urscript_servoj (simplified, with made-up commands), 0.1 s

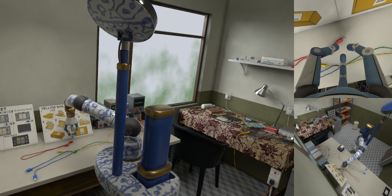R joints -39 71 -55 63 51 68 123, 644 126 72, 0 -8 -100, -69 -72 5, 25, tips 0 -20 147, 17 10 147, -18 10 147. Torso joints 529. Base. Camera -876 666 818, 75 -61 -26, -61 -79 9
servoj([-0.6778, 1.2454, -0.9513, 1.1061, 0.8858, 1.1954, 2.1535])
rq_move(211)
set_thumb([0.000, -0.020, 0.147])
set_index([0.017, 0.010, 0.147])
set_middle([-0.018, 0.010, 0.147])
set_torso([0.529])
set_base([0.000, 0.000, 0.0000])

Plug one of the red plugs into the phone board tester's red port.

servoj([-0.6697, 1.2578, -0.9385, 1.1040, 0.8968, 1.1736, 2.1504])
set_thumb([0.000, -0.021, 0.146])
